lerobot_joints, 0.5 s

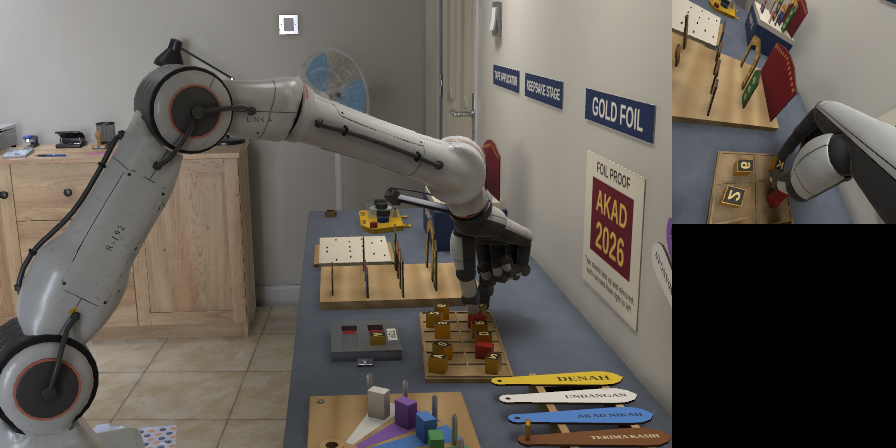R joints -7 27 85 22 43 -63, 753 177 837, 4 3 -100, 80 60 5, 8, tips 22 44 177, 22 85 178, 9 62 105, -14 57 93, -30 55 84. Torso joints 320. Base. Camera 86 -990 1298, 33 92 -23, 94 -34 -3
{"j1.pos": -6.8, "j2.pos": 27.2, "j3.pos": 84.6, "j4.pos": 21.9, "j5.pos": 42.9, "j6.pos": -62.6, "grip.pos": 6, "thumb_x.pos": 21.5, "thumb_y.pos": 44.2, "thumb_z.pos": 176.7, "index_x.pos": 22.2, "index_y.pos": 85.1, "index_z.pos": 178.3, "middle_x.pos": 9.2, "middle_y.pos": 61.8, "middle_z.pos": 104.8, "ring_x.pos": -13.9, "ring_y.pos": 57.2, "ring_z.pos": 93.2, "little_x.pos": -30.3, "little_y.pos": 55.4, "little_z.pos": 84.2, "t1.pos": 320.1, "forward.pos": 0.0, "left.pos": 0.0, "turn_left.pos": 0.0}

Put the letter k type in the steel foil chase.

{"j1.pos": -6.8, "j2.pos": 26.8, "j3.pos": 84.0, "j4.pos": 20.9, "j5.pos": 44.0, "j6.pos": -61.9, "grip.pos": 0, "thumb_x.pos": 24.5, "thumb_y.pos": 72.4, "thumb_z.pos": 167.3, "index_x.pos": 27.3, "index_y.pos": 58.3, "index_z.pos": 167.8, "middle_x.pos": 9.3, "middle_y.pos": 61.0, "middle_z.pos": 96.3, "ring_x.pos": -13.8, "ring_y.pos": 57.2, "ring_z.pos": 85.1, "little_x.pos": -28.9, "little_y.pos": 57.5, "little_z.pos": 77.2, "t1.pos": 320.2, "forward.pos": 0.0, "left.pos": 0.0, "turn_left.pos": 0.0}
